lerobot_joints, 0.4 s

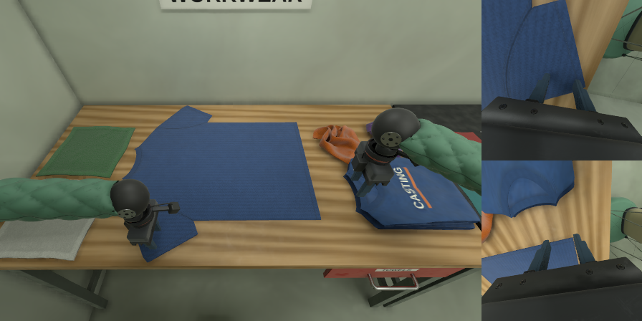R joints 31 66 -40 134 70 -99 -32, 528 -334 960, 0 0 -100, -100 2 0, 45. L joints 68 65 -105 140 57 -75 -10, 430 252 839, 0 0 -100, -100 -1 0, 45. Torso joints 747. Base. Head 0 48. Camera 138 -1 1504, 66 0 -75, 0 -100 0
{"right_j1.pos": 31.0, "right_j2.pos": 66.2, "right_j3.pos": -40.3, "right_j4.pos": 134.0, "right_j5.pos": 70.2, "right_j6.pos": -98.9, "right_j7.pos": -32.1, "right_grip.pos": 41, "left_j1.pos": 68.3, "left_j2.pos": 65.3, "left_j3.pos": -104.7, "left_j4.pos": 139.6, "left_j5.pos": 56.7, "left_j6.pos": -75.5, "left_j7.pos": -9.8, "left_grip.pos": 41, "t1.pos": 746.9, "forward.pos": 0.0, "left.pos": 0.0, "turn_left.pos": 0.0, "pan.pos": -0.1, "tilt.pos": 48.1}

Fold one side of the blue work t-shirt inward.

{"right_j1.pos": 32.3, "right_j2.pos": 64.9, "right_j3.pos": -41.3, "right_j4.pos": 133.9, "right_j5.pos": 70.3, "right_j6.pos": -100.0, "right_j7.pos": -32.8, "right_grip.pos": 41, "left_j1.pos": 68.2, "left_j2.pos": 65.3, "left_j3.pos": -104.7, "left_j4.pos": 139.6, "left_j5.pos": 56.7, "left_j6.pos": -75.5, "left_j7.pos": -9.8, "left_grip.pos": 41, "t1.pos": 746.9, "forward.pos": 0.0, "left.pos": 0.0, "turn_left.pos": 0.0, "pan.pos": -0.1, "tilt.pos": 48.1}
